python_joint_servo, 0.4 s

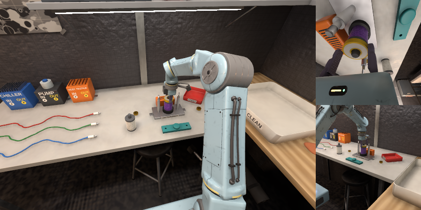R joints 20 33 26 88 -36 74 -101, 602 -32 954, 0 0 -100, -100 1 0, 65. Torso joints 428. Base. Head -12 40. Camera 24 166 1426, 75 -16 -64, -21 -98 0
arm.servo_j([0.353, 0.573, 0.452, 1.535, -0.626, 1.289, -1.761])
arm.gripper.move(0.065)
torso.move(0.428)
base.move(0.000, 0.000, 0.000)
head.move(-0.215, 0.692)

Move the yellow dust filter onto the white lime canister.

arm.servo_j([0.355, 0.562, 0.455, 1.518, -0.632, 1.322, -1.786])
arm.gripper.move(0.051)
head.move(-0.216, 0.692)
